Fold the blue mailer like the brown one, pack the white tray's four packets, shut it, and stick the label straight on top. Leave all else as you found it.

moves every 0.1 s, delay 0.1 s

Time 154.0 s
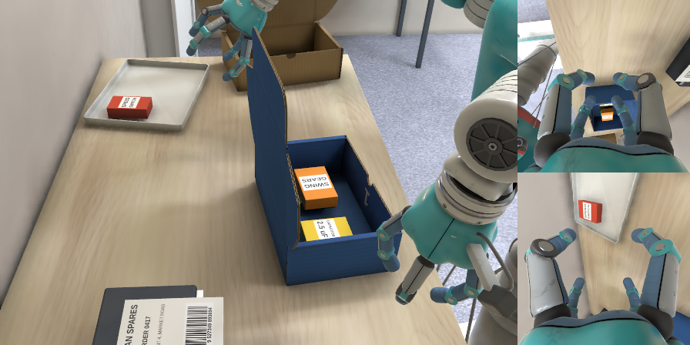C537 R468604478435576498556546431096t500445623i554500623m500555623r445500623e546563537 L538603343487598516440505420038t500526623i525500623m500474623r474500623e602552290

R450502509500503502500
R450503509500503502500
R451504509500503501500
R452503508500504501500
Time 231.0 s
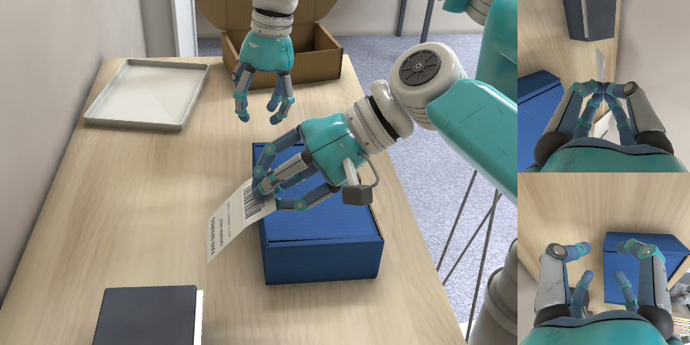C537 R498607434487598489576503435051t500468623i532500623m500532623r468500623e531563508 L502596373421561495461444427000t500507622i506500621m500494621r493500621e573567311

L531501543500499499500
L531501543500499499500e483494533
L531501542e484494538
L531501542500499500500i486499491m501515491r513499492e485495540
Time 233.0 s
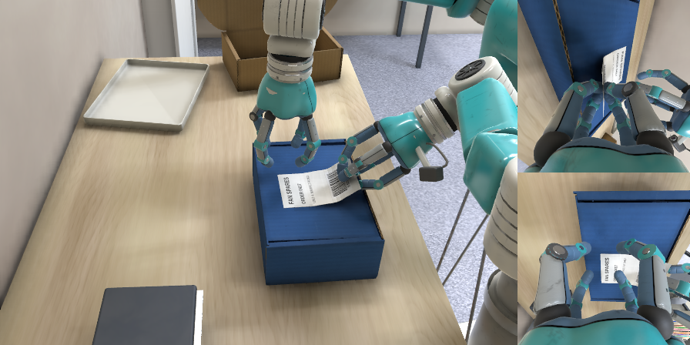C537 R508613408496600500576503435051t500468623i532500623m500532623r468500623e529565478 L529618403421561493462444426000t500507622i506500621m500494621r493500621e560576336

R507507480 Lt501494496i486498491m502515490r514498491
R505508487 Li486498491m502515491r514498491
R503509495 Lt501494497i486498491m502515490r514498491
R502510499 Lt501494497i486498491m502515490r514498491
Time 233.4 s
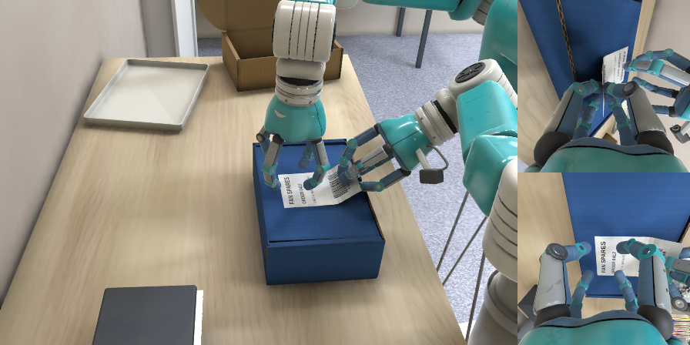C537 R510616402496600500576503435051t500468623i532500623m500532623r468500623e530567473 L529618403421561494462444426000t500507621i506500621m500494622r493500621e560576336

R501510500 Lt501494497i486498491m502515490r514498491
R501507501 Lt501494497i486498491m502515490r514498491
Lt501494497i486498491m502515490r514498491
Lt501492495i484498489m502517488r516498489
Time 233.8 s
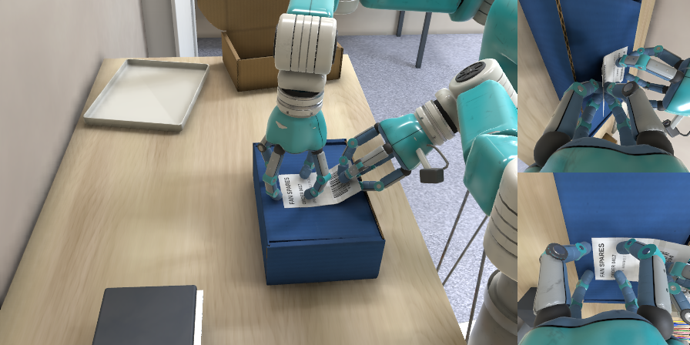C537 R510619402496600499576502435050t500468623i531500623m500532622r468500623e529569473 L529617403421561494462444426000t500507622i506500621m500494621r493500621e560576336

Lt501494496i487500491m502515490r514498490
Ri501500501 L501499500t501494497i487500492m502514491r514498491
R500506501m500500501e500500501 L501498500t500497498i494500496m501507496r507499496
R500510501 L501497500t500500501i500500501m500500501r499500500
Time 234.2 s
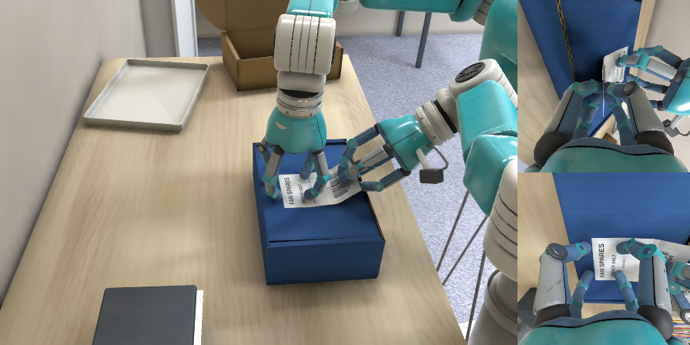C537 R510619402497600499576502435050t500468623i531500622m500532622r468500623e529568473 L529618403421561494462444426000t500507622i507500621m500494622r493500621e560576336

R500512501 L501496500t500502500i501500500m500498500r498500500
L500496500t500503500i502500500m500497500r497500500
Ri501500502m500501502 L499496501t500504499i503500499m500496499r497500499
L500496501t500508500i508500500m500491500r493500501
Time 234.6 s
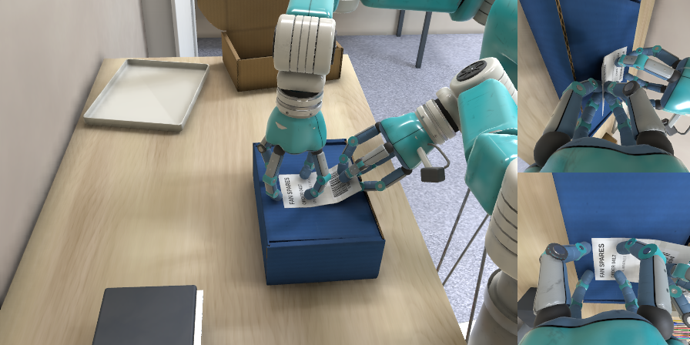C537 R510619402497600499576502435050t500468623i532500622m500531622r468500623e529568473 L529617403421561493462444426005t500510622i510500622m500492622r490500621e561576336

L500495501t500508501i510500501m500488501r493500502
L500495501i508500501m500487502r494500502
Rm500501502 L504495502501503499500i504500501m500488502r496500501
R500512501i502500503r500500501 L510496502501506497500m500489502
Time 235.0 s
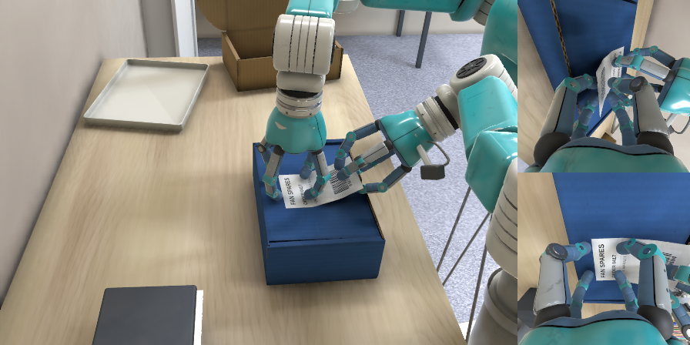C537 R510619402497600499576502435050t500468623i531500622m500532623r468500623e529568473 L529616403421561493462444426019t500518623i518500623m500485622r484500623e561575335

Rm500501503 L515496502500509497500t500501500m500490501
L519495503500510497500r499500500
L522495503500509496500
L524496502500508495500m500497499
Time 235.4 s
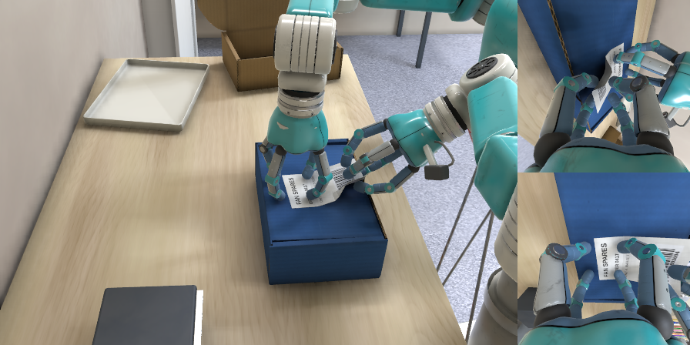C537 R511619402498600499576501436050t500468623i534500624m500532624r469500623e529568473 L533615403423564502453445431027t500519623i519500623m500478625r482500623e562574331

Rr499500500 L527497500500507495500m500498499
Ri496500501m500500501r499500500 L531498498501504495500m500499498e501497497
Ri494500501 L527499499m500500498e500496501
Ri493500500 L510499499500501498500m500503499
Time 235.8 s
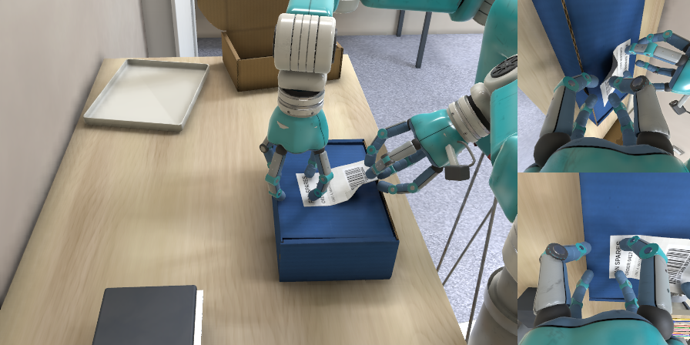C537 R511619402498600499576501435052t500468623i537500624m500534624r468500624e529568473 L545615402427568507445449434028t500519623i519500623m500477623r482500623e562573330

Ri492500500m500498500 L500500499m500504500
Ri491500500
Ri490500500m500497500
Ri489500499
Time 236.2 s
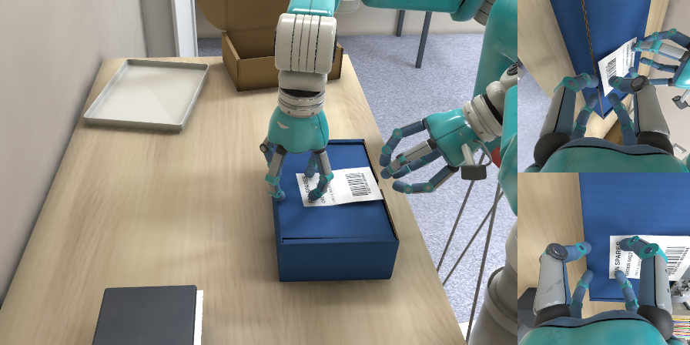C537 R511619402498600499576501435053t500468623i537500624m500534624r468500624e530568473 L546615402428569507444449434025t500519623i519500623m500481623r482500623e562573330

Ri488500499m500496500 L498500500
Ri487500498r501500499 L497500500
Ri486500498m500495499 L497500500
L497500500
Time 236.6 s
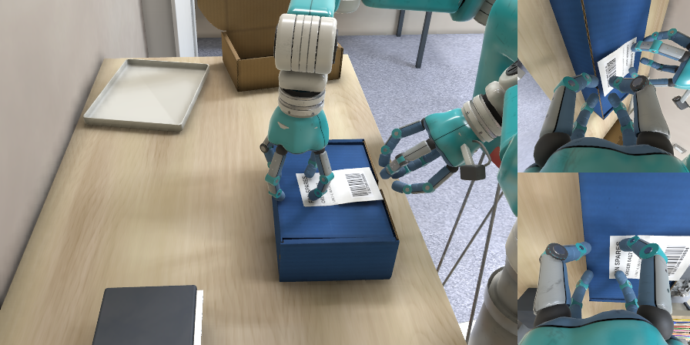C537 R511619402498600499576501435052t500468623i533500623m500534623r468500623e530568473 L545615402428569507444449434024t500519623i519500623m500481623r482500623e563573329

Ri491500499 L498500500
Ri495500500m500494501
Ri498500501 L500500500
R498509502t500500501i501500501m500493501r501500501 L508501499500502500500
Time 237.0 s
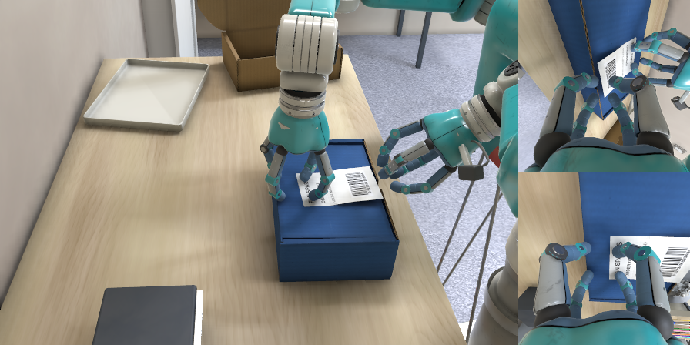C537 R511619402497600498576501435053t500468623i524500622m500534622r468500623e529568473 L545615402428569507444449434024t500519623i519500623m500481623r482500623e562573329

R499506502i503500501r500500501 L518503497500504500500
R499505502i505500501m500492501 L515510497
Ri506500501 L506517499500500499500
Ri506500501 L500521501500498498500
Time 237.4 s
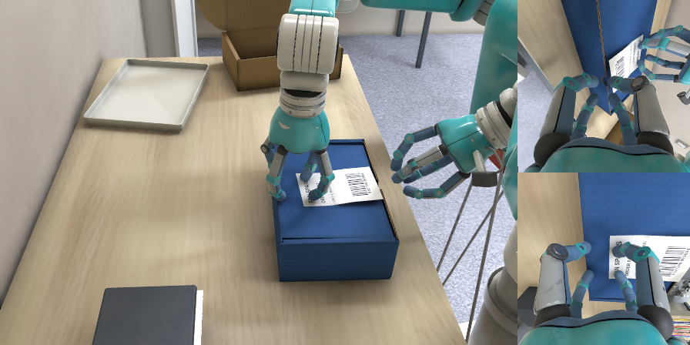C537 R511619402497600498576501435052t500468624i526500623m500533623r468500623e529568473 L550618401429569509442449436024t500519623i519500623m500481623r482500623e562577330

Ri505500500m500493500 L498521501500497499500
Ri505500501m500493500 L495518501500497499500
R499506503i505500501 L491513500500497499500e500506501
R503506503m500493500 L493507500500497500500
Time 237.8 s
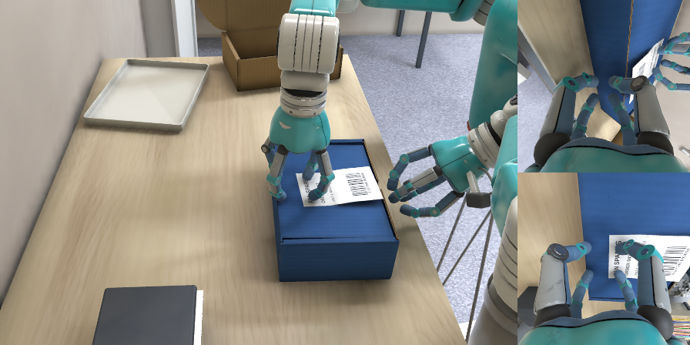C537 R511619402497600498576501435051t500468624i530500623m500532624r468500623e529568473 L549627401430571506444450434024t500519623i519500623m500481623r482500623e562582331

R509506504i504500500
R513506504
R515506504i505500501m500499500
R517505503i505500501m500502501
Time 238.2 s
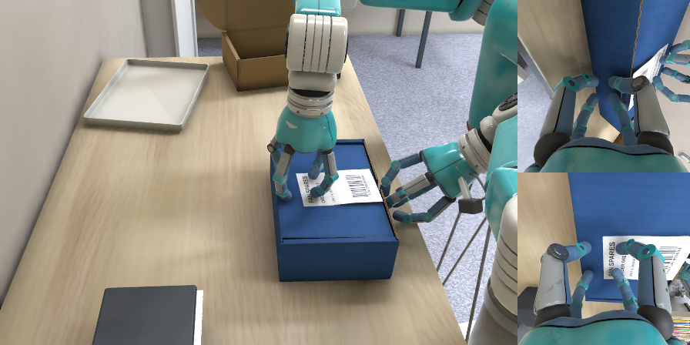C537 R515619403496600499576502435042t500468624i531500622m500524622r467500623e529568475 L547628401429571505445450433024t500518623i519500623m500481623r482500623e562582331

R517505502m500505501 Lt500501501
R512505502t500500499m500507501
Ri506500502m500508501r502500499
Rm500509501
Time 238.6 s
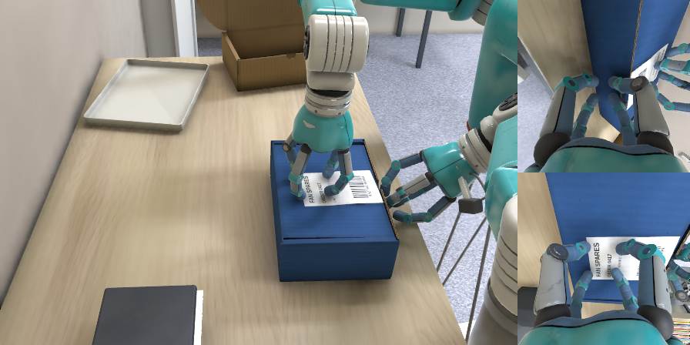C537 R519619403495600499576503435045t500467623i530500622m500525622r466500623e529567476 L548628401429571505445450433023t500518623i519500623m500481623r482500623e562582331

Rm500509502r504500500
Rt500502500i507500503m500509502r505500500 Lt500502501
R510505501t500503499i501500501m500500501r505500499 L500500500500500503500
R517505502t500508498i492500498m500491498r511500497 L500501500500500508500
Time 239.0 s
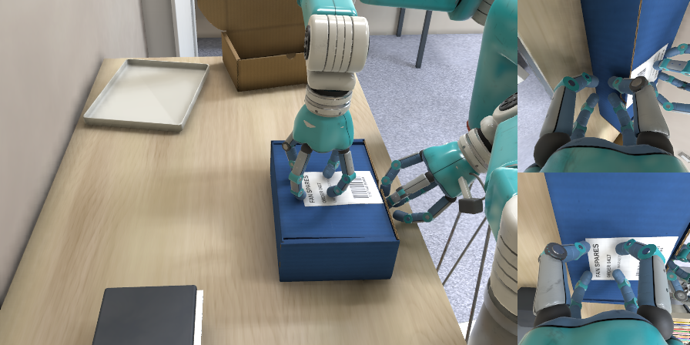C537 R519619403495600499576503435049t500467623i530500622m500529622r466500624e529567476 L548628401429570505446450433023t500517623i519500623m500481623r482500623e562583332

R522506502t500512496i486500495m500484495r518500494 L500502500500500510500t500504502
R525506502t500514496i485500495m500485495r519500494 L498502500500500510500t500507503
R528505502t500513496i492500497m500492497r517500495e499498501 L495502500499499507500t500509504r497500502
R531505501t500510497i502500501m500502501r513500497 Lt500512505
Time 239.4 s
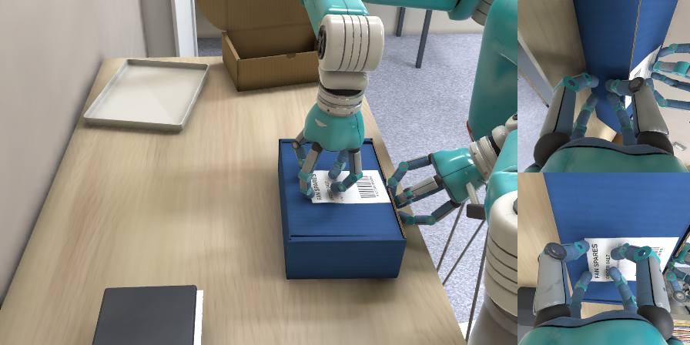C537 R524619405492600499574505433035t500466623i517500618m500514618r465500623e529566478 L550629402420560506452442434016t500511619i519500623m500481623r487500620e561585335

R534505501t500508498i507500503m500507503r510500498 L490500499500498502500t500514506r493500504
R536506500t500506499i509500504m500509504r509500499 Lt500517508r490500506
R501499500500500500500r509500499 L500499500500500500500t500519509r487500507
R489496499 Lt500521509r483500508
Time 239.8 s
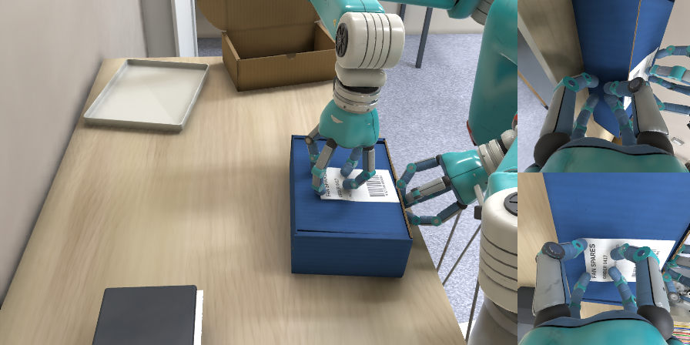C537 R530620406492600500575505434057t500450624i523500620m500520621r469500622e529566479 L551629401419559506453442434016t500511619i519500623m500481623r490500619e561586336

Lt500517505r489500504
Rm500501500 Lt500510502r499500500
Lt500508502
Rt500507499i506500501m500509501r496500501 Lt500505501r501500499
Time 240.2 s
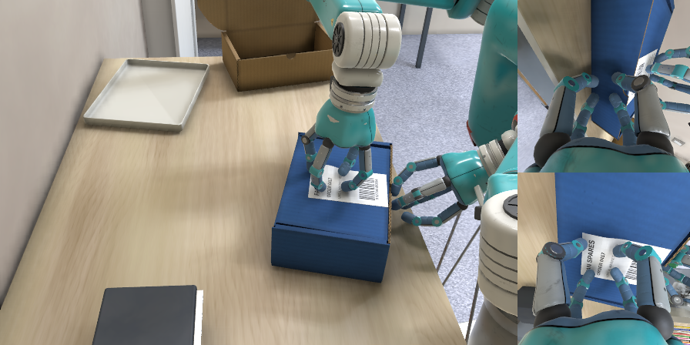C537 R526619406490600499574507433048t500462624i526500622m500523622r472500622e529565479 L552629402420560506452442434031t500525626i519500623m500481623r479500624e561586336

Rt500508499 Lt500503501
Rt500509498i506500501m500507501 Lt500502500r502500499
R500499500t500511498i505500501m500505501 L499498501t500501500
R501499500500500500500t500512498 L501499500500500500500t500499500
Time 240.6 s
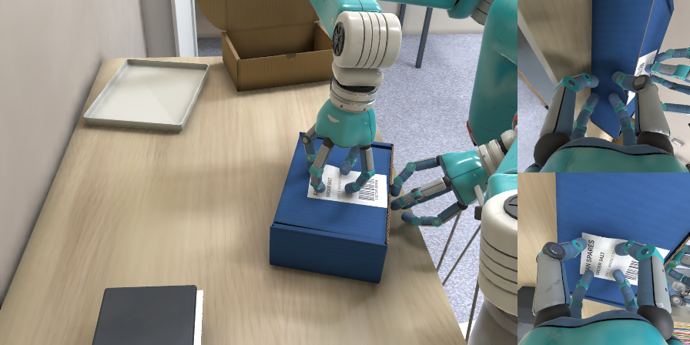C537 R526619406491600499574506433055t500462624i530500622m500530623r469500623e529565479 L551629402420560506452442434031t500525625i519500623m500481623r480500623e561586336

R502499500t500512498i503500501 L501499500t500498500
Lt500497499
Rt500511497i502500501 Lt500497499
Lt500497499
